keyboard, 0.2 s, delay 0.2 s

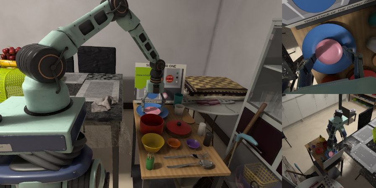R 100 483 864, -1 100 -1, 100 1 9, 103. Base. Camera 1248, 2 41 91, 100 -6 0

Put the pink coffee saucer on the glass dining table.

> r6 x15
